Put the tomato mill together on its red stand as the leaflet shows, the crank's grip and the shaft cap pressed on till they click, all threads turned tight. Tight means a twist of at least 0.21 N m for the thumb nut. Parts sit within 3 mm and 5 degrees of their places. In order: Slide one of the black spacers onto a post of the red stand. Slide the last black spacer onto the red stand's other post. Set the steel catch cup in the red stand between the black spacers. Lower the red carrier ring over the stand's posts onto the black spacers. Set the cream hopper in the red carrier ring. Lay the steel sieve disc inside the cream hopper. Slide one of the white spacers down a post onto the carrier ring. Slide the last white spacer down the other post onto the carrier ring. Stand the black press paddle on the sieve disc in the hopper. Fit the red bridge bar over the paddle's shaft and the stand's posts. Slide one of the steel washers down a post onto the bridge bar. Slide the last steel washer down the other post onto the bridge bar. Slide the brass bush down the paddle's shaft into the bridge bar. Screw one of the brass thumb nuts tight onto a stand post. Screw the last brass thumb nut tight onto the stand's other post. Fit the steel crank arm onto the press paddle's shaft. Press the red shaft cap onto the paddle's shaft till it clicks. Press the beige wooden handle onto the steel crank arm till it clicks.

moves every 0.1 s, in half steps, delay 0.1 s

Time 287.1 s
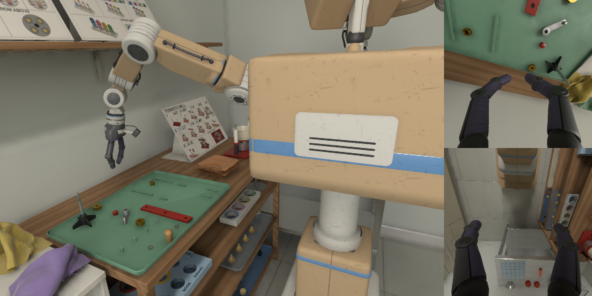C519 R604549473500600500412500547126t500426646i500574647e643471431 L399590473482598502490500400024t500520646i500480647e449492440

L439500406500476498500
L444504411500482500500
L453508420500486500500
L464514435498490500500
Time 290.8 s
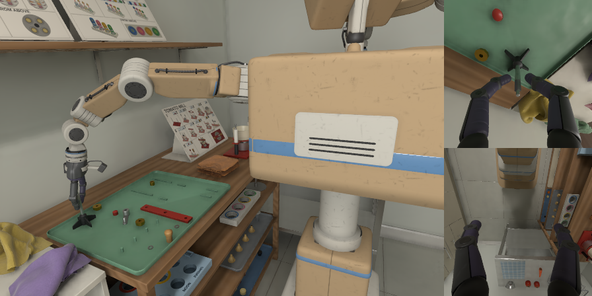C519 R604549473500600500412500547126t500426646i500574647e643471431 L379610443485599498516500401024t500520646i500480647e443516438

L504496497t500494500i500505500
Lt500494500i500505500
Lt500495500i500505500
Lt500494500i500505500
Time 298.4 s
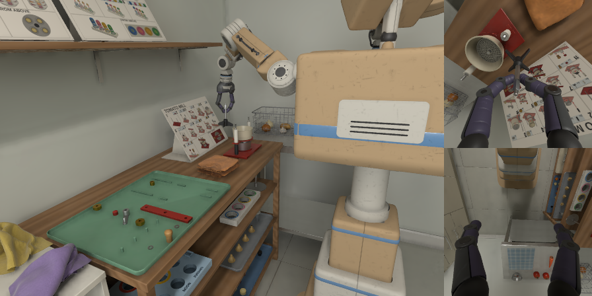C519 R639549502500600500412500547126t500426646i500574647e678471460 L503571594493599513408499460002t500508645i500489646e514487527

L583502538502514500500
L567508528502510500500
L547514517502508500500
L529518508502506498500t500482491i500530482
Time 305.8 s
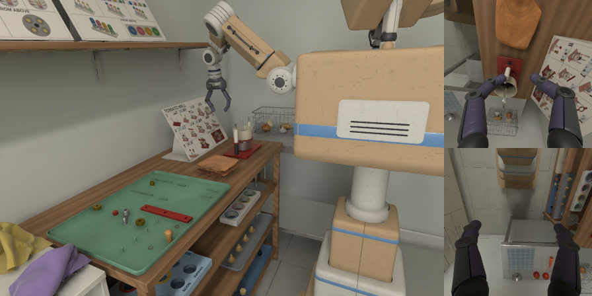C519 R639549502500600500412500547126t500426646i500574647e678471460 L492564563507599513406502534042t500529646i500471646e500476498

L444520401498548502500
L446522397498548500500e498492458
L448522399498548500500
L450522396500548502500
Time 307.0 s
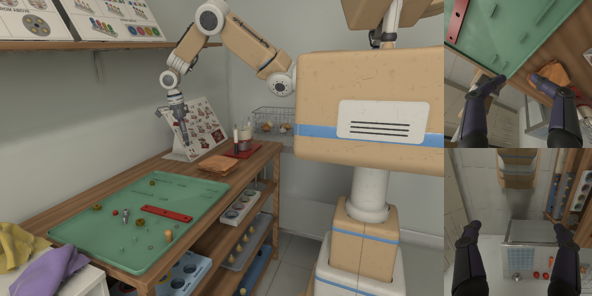C519 R639549502500600500412500547126t500426646i500574647e678471460 L460581499515599502481501598042t500529646i500471646e495476476

L466532394500548500500
L468534396500546502500
L468536396500542502500
L471540401500538502500
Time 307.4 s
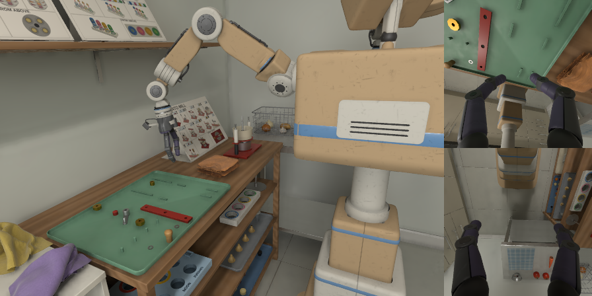C519 R639549502500600500412500547126t500426646i500574647e678471460 L452589477515599498515500599042t500529646i500471646e491481473

L476548407498530502500
L481556414498524502500
L485560431498520500500e475560467
L491558453500516500500e480560459
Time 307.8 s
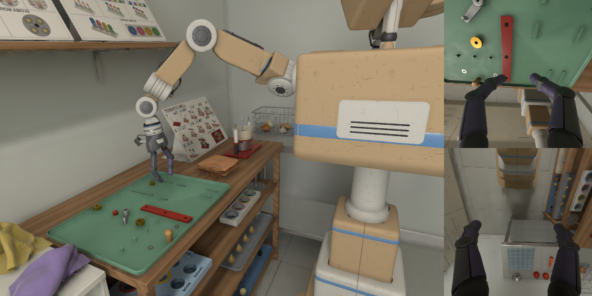C519 R639549502500600500412500547126t500426646i500574647e678471460 L447599458514599495538500593042t500529646i500471646e485491468

L496548474500512502500e487546468
L500536488498508502500e491536479
L501522496498504502500e494524489
L502510500e497512496
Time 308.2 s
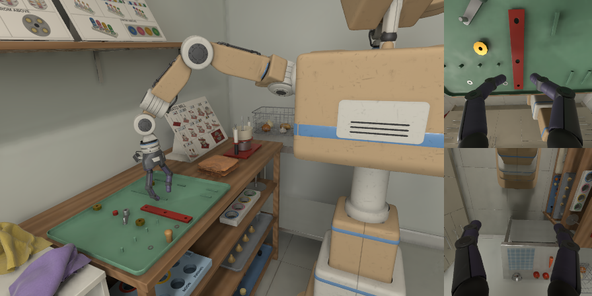C519 R639549502500600500412500547126t500426646i500574647e678471460 L445610451513599494547499588042t500529646i500471646e482501461

Le498506500
hold
hold
hold
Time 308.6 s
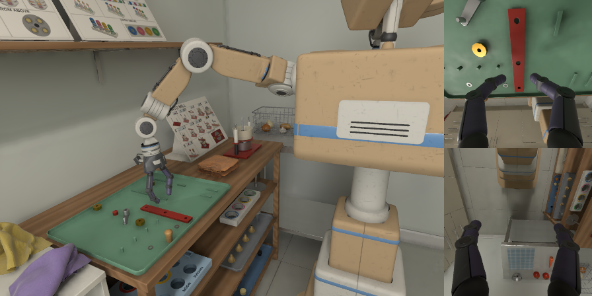C519 R639549502500600500412500547126t500426646i500574647e678471460 L445612451512599493547500588042t500529646i500471646e482503460

hold
L502498500
L504498501
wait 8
L502508500500502500500
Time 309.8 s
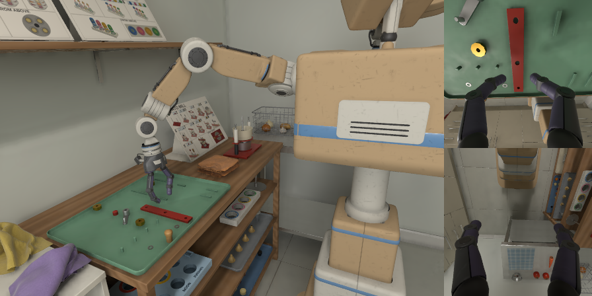C519 R639549502500600500412500547126t500426646i500574647e678471460 L445612451512599493547500588042t500529646i500471646e482502460

L500522498
L498538498
L500546498
L502544500
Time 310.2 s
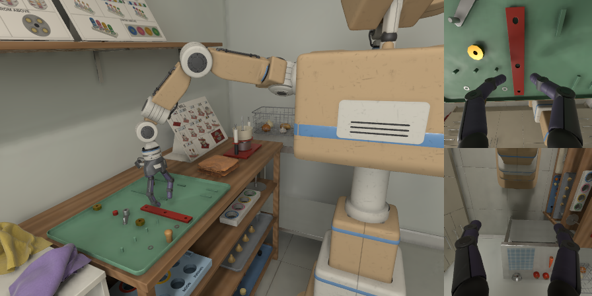C519 R639549502500600500412500547126t500426646i500574647e678471460 L445617451513599493548500588042t500529646i500471646e481507459

L502538500500502500500
L502526498
L502516500
L502508500
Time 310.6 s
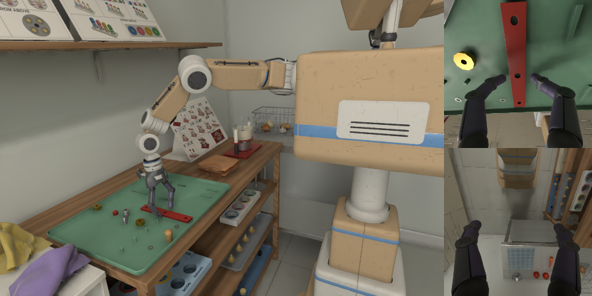C519 R639549502500600500412500547126t500426646i500574647e678471460 L445625451513599494548499588042t500529646i500471646e480516456

hold
hold
hold
Lt500496500i500504500
hold
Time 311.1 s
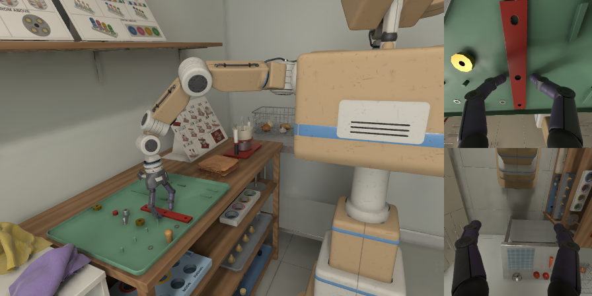C519 R639549502500600500412500547126t500426646i500574647e677471460 L445626451512599493548500588042t500529646i500471646e480518455

Lt500496500
Lt500496500i500504500
Lt500496500
Lt500496500i500504500
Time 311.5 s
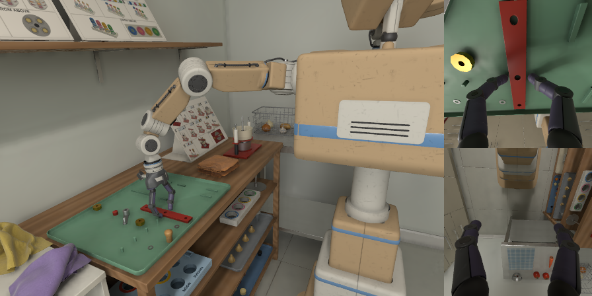C519 R639549502500600500412500547126t500426646i500574647e677471460 L445626452513599493548500588034t500526646i500475646e480518455

L502500498t500496500i500504500
Lt500496500
Lt500496500i500504500
Lt500497499i500504499
Lt500489496i500516494
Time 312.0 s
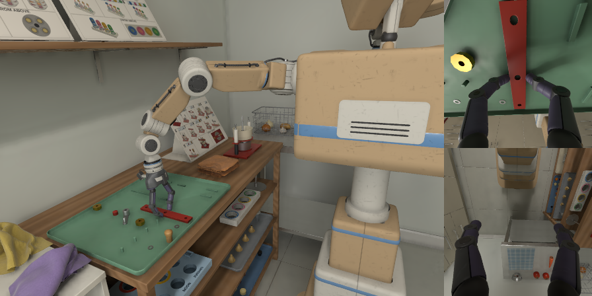C519 R639549502500600500412500547126t500426646i500574647e677471460 L445627452513599493548500588025t500521645i500479646e480518455

Lt500482493i500527489
Lt500480492i500529487
Li500527489
Lt500484494i500522491
Lt500491497i500514495
Lt500492497i500515494
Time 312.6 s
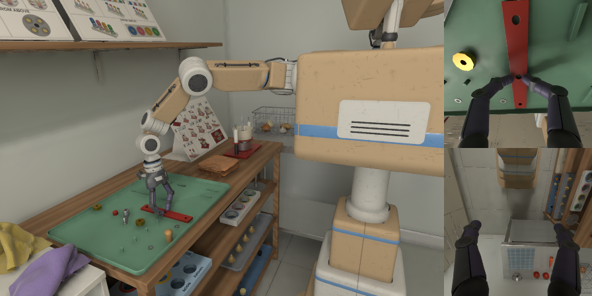C519 R639549502500600500412500547126t500426646i500574647e677471460 L445626451512599493548500588013t500515643i500485644e480517455

hold
L502500502t500490496i500517493
L502494502i500518492
L503482504t500489495i500520491
L506468513
L513456530t500486494i500521490e505464503
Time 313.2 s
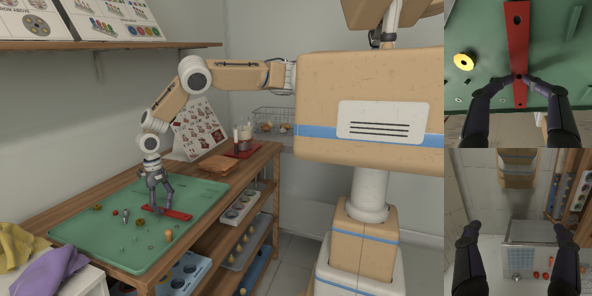C519 R638549502500600500412500547126t500426646i500574647e677472460 L445624452513599493548500588014t500516644i500486644e480516455

L518448550500496500500t500485493i500522489e505460507
L520442566500492500500i500523489
L526440577500488500500
L529440585500482500500
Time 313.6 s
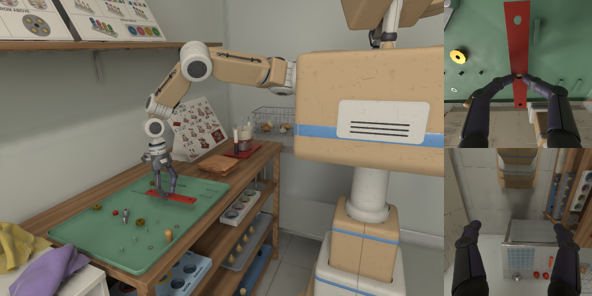C519 R639549502500600500412500547126t500426646i500574647e678471460 L448614464512599493545501589014t500516644i500486644e481507456

L534440588502476498500
L536440592502470498500
L538442591502468500500e504480516
L538446591502466500500
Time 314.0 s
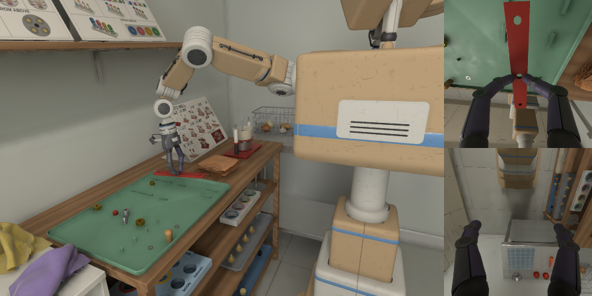C519 R639549502500600500412500547126t500426646i500574647e678471460 L455602483513599495528501596014t500516644i500486645e484497460

L541446593502466498500
L543448593500466498500
L544450592500466500500
L546452590502466500500
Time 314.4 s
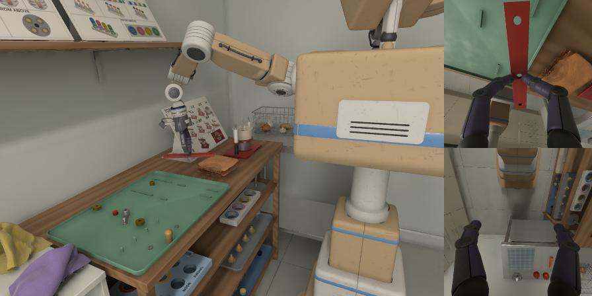C519 R639549502500600500412500547126t500426646i500574647e678471460 L464591503514599499503501600014t500516644i500486645e484494464

L548452592502466498500
L550454591502466498500e493506544
L551456593502466500500
L553458593502466500500
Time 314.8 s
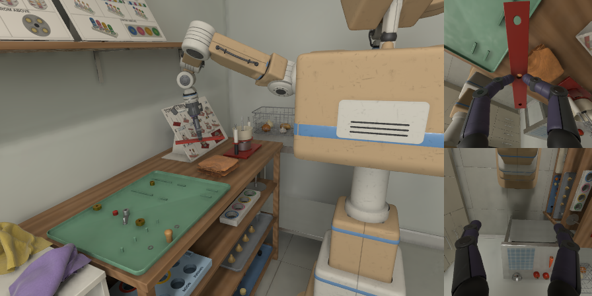C519 R639549502500600500412500547126t500426646i500574647e678471460 L474582523513599503478500598014t500516644i500486645e484492471

L554460591500466500500e504498564
L556462589500466500500e511490569
L558464590502466498500e517486572
L560466590502466498500e519488574
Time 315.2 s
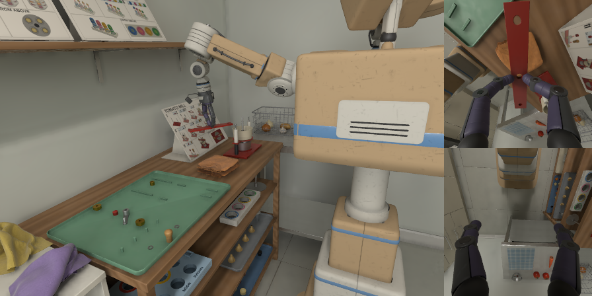C519 R639549502500600500412500547126t500426646i500574647e678471460 L486574543512599505455501589014t500516644i500486645e485492484

L560468590502466500500e526488579
L565470591502466500500e534486580
L566474589502468500500e540492579
L568476587502466500500e547494582
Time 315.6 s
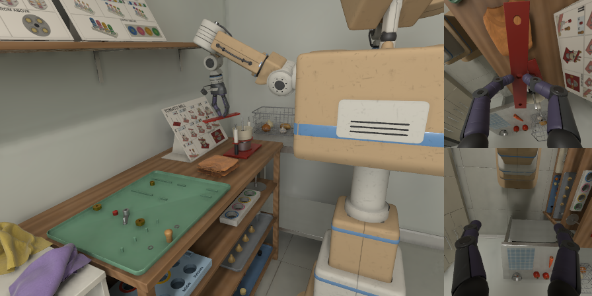C519 R639549502500600500412500547126t500426646i500574647e678471460 L499569563510599508434501575014t500516644i500486645e491488500

L568480587502468500500
L570484588502470500500
L572492584504474499500
L573498580504480499500
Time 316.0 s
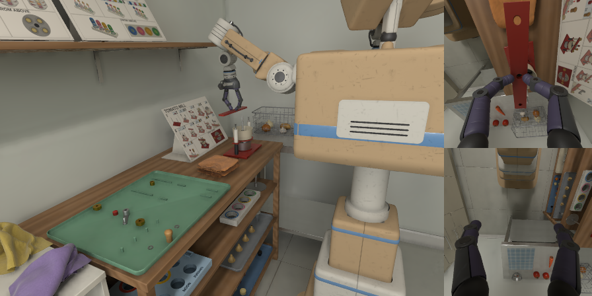C519 R639549502500600500412500547126t500426646i500574647e678471460 L513567582508599510419501558014t500516644i500486645e503487517

L567506571502486500500
L557516556502488500500
L543522542504490499500
L528524524504494499500
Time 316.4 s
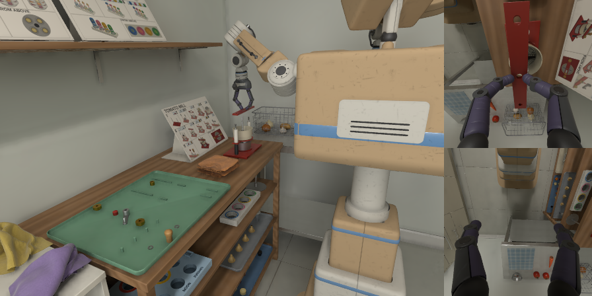C519 R639549502500600500412500547126t500426646i500574647e678471460 L526570596507599511413501548014t500516644i500486645e517488530

L512516510502496500500
L504506501
L502500498
hold
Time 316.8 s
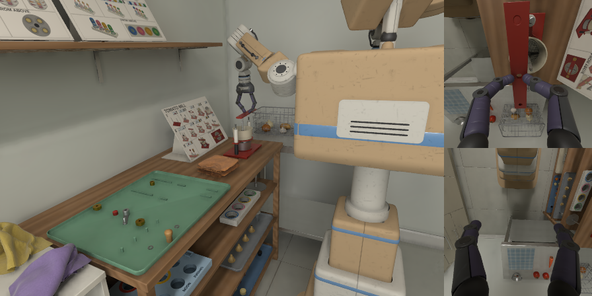C519 R639549502500600500412500547126t500426646i500574647e678471460 L529575599507599511411501546014t500516644i500486645e520491534

hold
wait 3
L499494492
hold
hold
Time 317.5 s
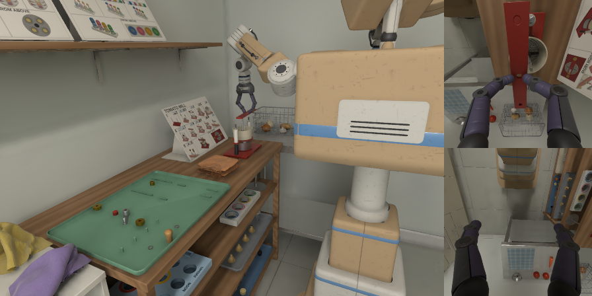C519 R639549502500600500412500547126t500426646i500574647e678471460 L529575599507599512411501546014t500516644i500486645e520491534

L501494496
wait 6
L499494496
L496494499500500502500
L490494502
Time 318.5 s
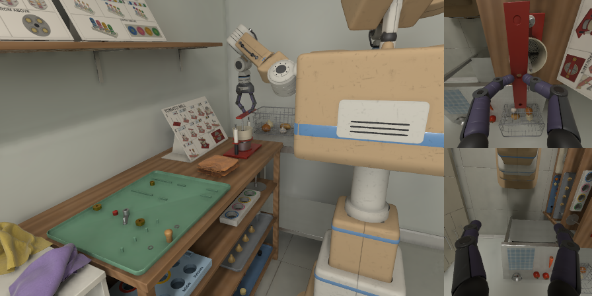C519 R639549502500600500412500547126t500426646i500574647e678471460 L528575598507599512411501546014t500516644i500486645e520491534

L486494504500500502500
L483494505498502502500
L481494507499502504500
L487502506
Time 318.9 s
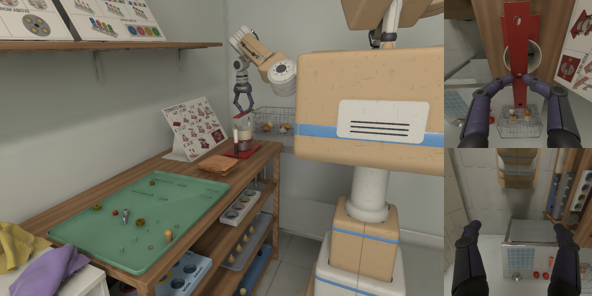C519 R639549502500600500412500547126t500426646i500574647e678471460 L525574600505599511412500547014t500516644i500486645e522492535

L492510501
L495512497
L499512496
L501512496
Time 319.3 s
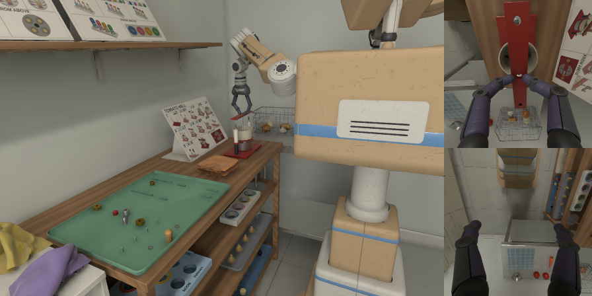C519 R639549502500600500412500547126t500426646i500574647e678471460 L523577601504599511412499547014t500516644i500486645e523494536

L501508496500500502500
L501506496
L503504495
L501502494
